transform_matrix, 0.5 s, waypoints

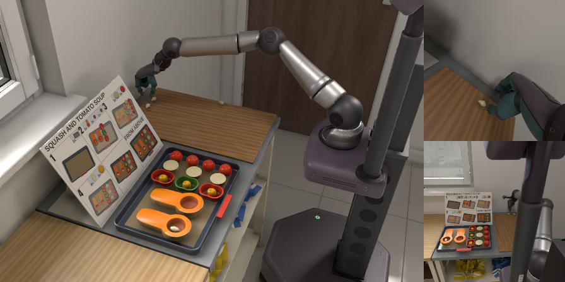R 806 -12 78, 0 0 -100, 100 6 0, 12, tips 15 28 125, 15 65 126, 6 44 75, -9 40 65, -21 39 60. Base. Camera 33 1331 1080, 27 -73 -63, -93 -36 1
matrix: -0.058 0.998 0.000 0.806 0.998 0.058 -0.002 -0.012 -0.002 0.000 -1.000 0.078; gripper: 0.012; thumb: 0.015 0.028 0.125; index: 0.015 0.065 0.126; middle: 0.006 0.044 0.075; ring: -0.009 0.040 0.065; little: -0.021 0.039 0.060
base: 0.000 0.000 0.000

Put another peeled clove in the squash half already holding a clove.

matrix: -0.074 0.997 0.001 0.806 0.997 0.074 0.006 -0.011 0.006 0.002 -1.000 0.028; gripper: 0.015; thumb: 0.015 0.026 0.125; index: 0.015 0.067 0.126
